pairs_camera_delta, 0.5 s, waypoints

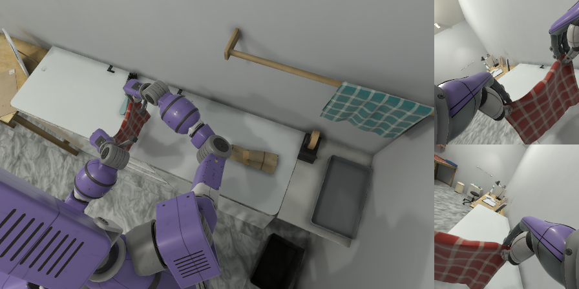R -341 -187 1144, -22 24 95, -78 -63 -2, 0, tips 16 40 123, 21 54 125, 4 54 124, -12 56 121. L -421 -15 1084, -11 11 99, 78 63 2, 0, tips 15 -40 123, 21 -55 125, 4 -55 124, -12 -49 121. Base. Camera 1965, -8 -36 -93

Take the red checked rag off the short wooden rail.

R: position x=+8 y=+8 z=+14 thumb thumb_x=+1 thumb_y=+9 thumb_z=-3 index index_x=-1 index_y=-8 index_z=-3 middle middle_x=+0 middle_y=-1 middle_z=-1 ring ring_x=+0 ring_y=+0 ring_z=+0 | L: position x=+8 y=+7 z=+13 rotation rx=+0.0 ry=-0.2 rz=-0.5 grip=+1 thumb thumb_x=+1 thumb_y=-9 thumb_z=-3 index index_x=-1 index_y=+7 index_z=-3 middle middle_x=+0 middle_y=+3 middle_z=-1 ring ring_x=+0 ring_y=+0 ring_z=-1 | base forward=+0 left=+0 turn_left=+0.0
